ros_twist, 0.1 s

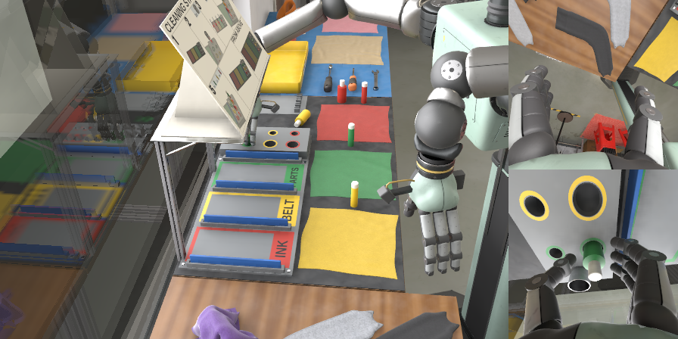R 579 -495 70, 12 0 -99, 33 94 4, 53, tips 0 -36 145, 23 34 147, 0 35 147, -23 35 146. L 380 411 376, 0 0 -100, 0 -100 0, 126, tips 0 76 145, 23 -74 147, 0 -74 147, -23 -74 147. Base. Camera 765 1136 1097, -10 -81 -58, -98 17 -7

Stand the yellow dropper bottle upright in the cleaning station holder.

right_twist: {linear: {x: 0.000, y: -0.002, z: 0.057}, angular: {x: 0.00, y: 0.00, z: 0.00}}
right_gripper: {position: 0.053}
right_thumb: {thumb_x: 0.000, thumb_y: 0.000, thumb_z: 0.000}
right_index: {index_x: 0.000, index_y: 0.000, index_z: 0.000}
right_middle: {middle_x: 0.000, middle_y: 0.000, middle_z: 0.000}
right_ring: {ring_x: 0.000, ring_y: 0.000, ring_z: 0.000}
left_twist: {linear: {x: 0.000, y: 0.000, z: 0.000}, angular: {x: 0.00, y: 0.00, z: 0.00}}
left_gripper: {position: 0.126}
left_thumb: {thumb_x: 0.000, thumb_y: 0.000, thumb_z: 0.000}
left_index: {index_x: 0.000, index_y: 0.000, index_z: 0.000}
left_middle: {middle_x: 0.000, middle_y: 0.000, middle_z: 0.000}
left_ring: {ring_x: 0.000, ring_y: 0.000, ring_z: 0.000}
cmd_vel: {linear: {x: 0.000, y: 0.000}, angular: {z: 0.00}}
